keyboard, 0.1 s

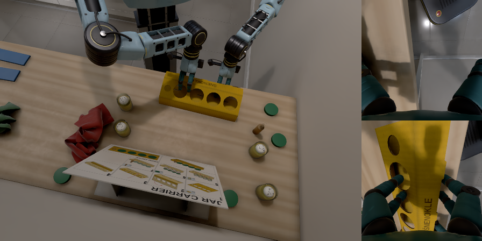R 54 725 485, -6 97 -24, 23 25 94, 64, tips 19 -40 131, 19 40 131, -19 40 131, -19 -39 131. L 230 802 539, -2 100 -6, 25 6 97, 112, tips 19 95 113, 19 -98 109, -19 -99 108, -19 94 113. Base. Camera 1648, 4 92 39, 100 -4 0

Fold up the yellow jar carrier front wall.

R> a1 s1 x1 L> middle 0 1 1
